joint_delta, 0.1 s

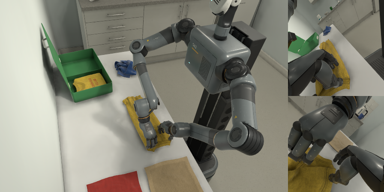R joints 60 31 -92 100 68 -34 -11, 417 100 58, 0 -3 -100, -6 100 -3, 40, tips 17 18 124, 26 75 125, 6 75 125, -15 75 121. L joints 59 71 -117 128 23 -10 18, 305 97 57, 0 -4 -100, -5 100 -3, 40, tips 16 -18 124, 26 -75 125, 6 -75 125, -15 -75 121. Torso joints 717. Base. Camera 768 720 1106, -31 -64 -70, -92 38 5

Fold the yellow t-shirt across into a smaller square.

R486488492476496514486501t500500500i500500500m500499500r500500500 L464479520468487503500501t500500500i500500500m500500500r500500500
